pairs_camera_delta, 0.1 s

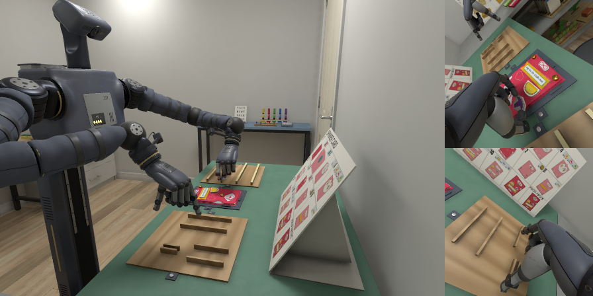R -118 160 682, 2 97 24, 97 4 -24, 72, tips 15 -12 123, 15 105 124, 6 44 74, -10 40 66, -21 39 60. L 5 122 1019, 1 97 24, 36 -23 91, 18, tips 17 -24 107, 17 -69 108, 6 -45 63, -10 -43 56, -22 -41 51. Camera 412, -2 -97 -24

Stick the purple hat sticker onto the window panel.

R: position x=+0 y=+0 z=+0 thumb thumb_x=+0 thumb_y=+0 thumb_z=+0 index index_x=+0 index_y=+0 index_z=+0 middle middle_x=+1 middle_y=-1 middle_z=+0 ring ring_x=+0 ring_y=+0 ring_z=+0 little little_x=+0 little_y=+0 little_z=+0 | L: position x=-24 y=+17 z=-47 rotation rx=+0.0 ry=+1.5 rz=+0.4 grip=-15 thumb thumb_x=+0 thumb_y=-5 thumb_z=-2 index index_x=+1 index_y=+6 index_z=-2 middle middle_x=+0 middle_y=+0 middle_z=+0 ring ring_x=+0 ring_y=+0 ring_z=+0 little little_x=+1 little_y=+0 little_z=+1
